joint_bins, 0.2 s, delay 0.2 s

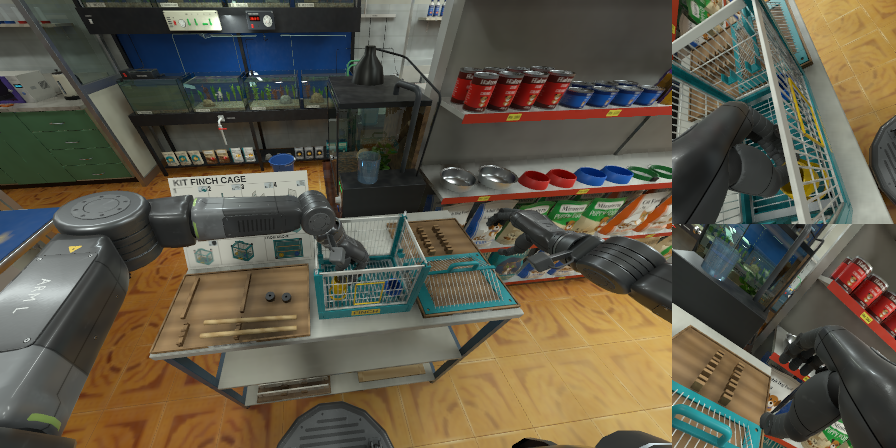R joints 117 104 -127 118 43 -24 40, 435 -459 209, 47 1 -88, 88 3 47, 60, tips 15 9 124, 21 84 126, 4 84 126, -12 84 122, -28 87 109. L joints 88 16 -100 93 93 -55 0, 393 -65 132, -15 18 -97, -21 96 21, 0, tips 14 -39 124, 23 -50 125, 6 -52 125, -10 -42 58, -22 -41 52. Torso joints 380. Base. Head -5 43. Camera 74 -10 627, 73 -6 -68, -9 -100 0

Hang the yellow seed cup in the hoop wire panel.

128 128 127 128 127 129 129 159 128 128 128 128 128 128 128 128 128 128 128 128 128 128 128 126 128 123 128 126 133 128 2 128 128 128 128 128 128 128 128 128 128 128 128 128 128 128 129 128 128 128 128 128
